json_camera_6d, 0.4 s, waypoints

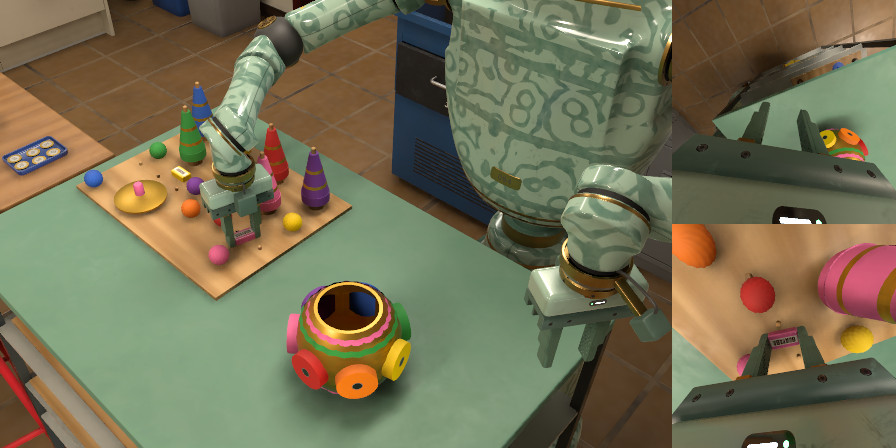R -162 18 1236, 2 75 66, 87 -34 36, 37. L 263 145 810, 1 76 65, -98 12 -13, 40. Base. Camera 1700, -2 -76 -65
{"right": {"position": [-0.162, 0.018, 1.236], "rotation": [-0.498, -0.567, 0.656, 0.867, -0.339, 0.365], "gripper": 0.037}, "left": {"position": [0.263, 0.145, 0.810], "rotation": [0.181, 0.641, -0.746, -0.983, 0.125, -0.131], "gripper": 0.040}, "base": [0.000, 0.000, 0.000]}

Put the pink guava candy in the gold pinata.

{"right": {"position": [-0.150, 0.004, 1.192], "rotation": [-0.498, -0.568, 0.655, 0.867, -0.341, 0.364], "gripper": 0.000}, "left": {"position": [0.263, 0.145, 0.810], "rotation": [0.181, 0.641, -0.746, -0.983, 0.125, -0.131], "gripper": 0.040}, "base": [0.001, 0.000, -0.001]}
